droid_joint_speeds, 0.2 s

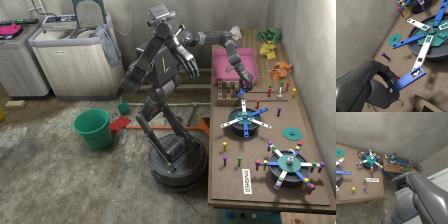R joints 118 45 -59 89 -97 114 -139, 432 -259 601, 0 0 -100, 100 0 0, 96, tips 15 -12 123, 21 106 124, 4 106 125, -13 107 122, -28 104 102. L joints 53 63 -61 116 45 -70 53, 464 275 164, -1 0 -100, -100 1 1, 16, tips 15 -32 124, 24 -63 125, 6 -63 125, -10 -43 56, -22 -42 51. Torso joints 381. Base. Camera 1181 -1107 1352, -55 51 -66, 74 66 -12

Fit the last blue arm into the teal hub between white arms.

[0.00, 0.00, 0.00, 0.00, 0.00, 0.00, 0.00, 0.00, 0.000, 0.000, 0.000, 0.000, 0.000, 0.000, 0.000, 0.000, 0.000, 0.000, 0.000, 0.000, 0.000, 0.000, 0.000, 0.09, -0.85, -0.07, 0.03, -0.71, -1.43, 1.45, 0.99, 0.000, 0.000, 0.000, 0.000, 0.000, 0.000, 0.000, 0.000, 0.000, 0.000, 0.000, 0.000, 0.000, 0.000, 0.000, 0.000, 0.000, 0.000, 0.00]
